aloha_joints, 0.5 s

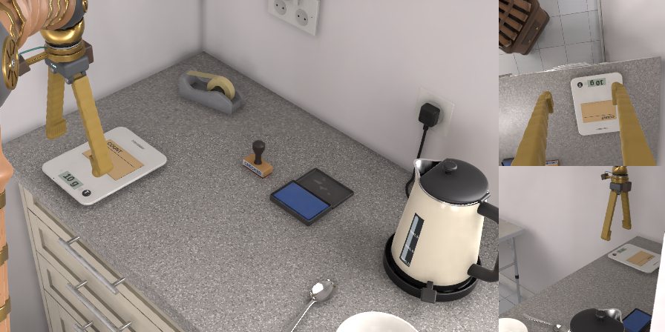R joints -2 23 93 0 63 47, 857 35 1040, 1 0 -100, 71 71 1, 132. Camera -301 -272 1972, 77 -2 -64, 1 -100 3
[-0.041, 0.407, 1.624, 0.001, 1.104, 0.825, 0.95]

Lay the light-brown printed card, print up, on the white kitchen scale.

[-0.042, 0.401, 1.627, 0.004, 1.116, 0.825, 1.00]
